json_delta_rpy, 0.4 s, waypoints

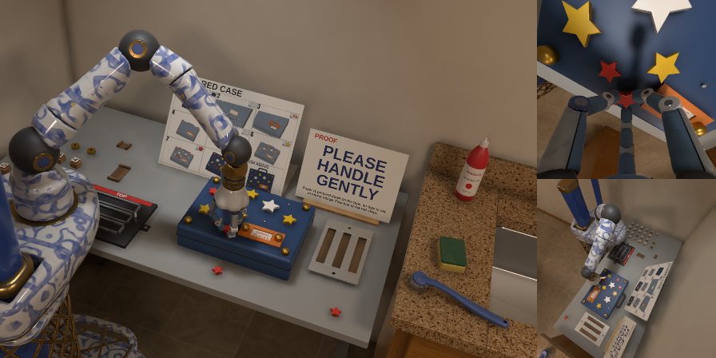R 210 -439 99, -5 2 -100, 1 -100 -2, 19, tips 0 -18 146, 15 8 146, -16 9 147. Base. Camera -899 -744 1215, 76 15 -63, 26 -96 9

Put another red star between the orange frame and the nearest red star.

{"arm": {"position": {"x": 0.3, "y": -0.1, "z": 0.7}, "rotation": {"roll": -0.3, "pitch": 0.7, "yaw": 0.0}, "grip": 0.14, "thumb": {"thumb_x": 0.0, "thumb_y": -1.1, "thumb_z": 0.1}, "index": {"index_x": 1.2, "index_y": 0.2, "index_z": 0.3}, "middle": {"middle_x": -1.2, "middle_y": 0.5, "middle_z": 0.2}}, "base": {"forward": 0.0, "left": 0.2, "turn_left": 0.0}}
